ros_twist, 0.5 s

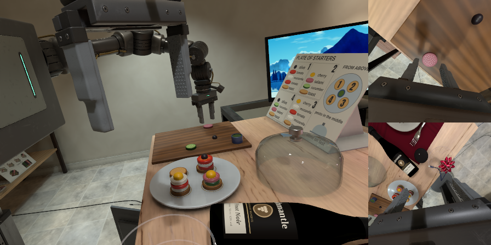R 431 -213 305, 0 0 -100, -64 -77 0, 110. L 568 499 53, 0 0 -100, -82 -58 0, 54. Base. Camera 464 -451 349, 0 95 -30, 99 -5 -15

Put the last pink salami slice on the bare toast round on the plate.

right_twist: {linear: {x: 0.000, y: 0.000, z: 0.000}, angular: {x: 0.00, y: 0.00, z: 0.00}}
right_gripper: {position: 0.110}
left_twist: {linear: {x: 0.002, y: -0.007, z: -0.035}, angular: {x: 0.00, y: -0.01, z: 0.01}}
left_gripper: {position: 0.051}
cmd_vel: {linear: {x: 0.000, y: 0.000}, angular: {z: 0.000}}
